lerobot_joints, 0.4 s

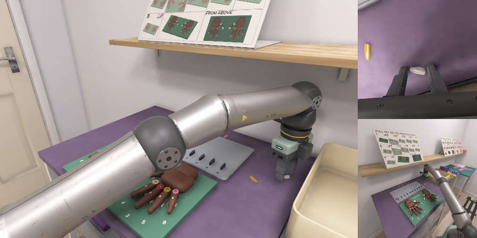R joints 26 59 4 33 -3 88 -98, 682 -294 12, 0 0 -100, 96 -27 0, 35. Torso joints 299. Base. Camera 125 -398 414, 68 60 -42, 65 -76 -2
{"j1.pos": 25.7, "j2.pos": 59.5, "j3.pos": 3.6, "j4.pos": 32.6, "j5.pos": -2.9, "j6.pos": 88.3, "j7.pos": -97.8, "grip.pos": 32, "t1.pos": 299.0, "forward.pos": 0.0, "left.pos": 0.0, "turn_left.pos": 0.0}

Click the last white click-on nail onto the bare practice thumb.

{"j1.pos": 25.7, "j2.pos": 59.5, "j3.pos": 3.6, "j4.pos": 32.7, "j5.pos": -3.0, "j6.pos": 88.1, "j7.pos": -97.8, "grip.pos": 29, "t1.pos": 299.0, "forward.pos": 0.0, "left.pos": 0.0, "turn_left.pos": 0.0}
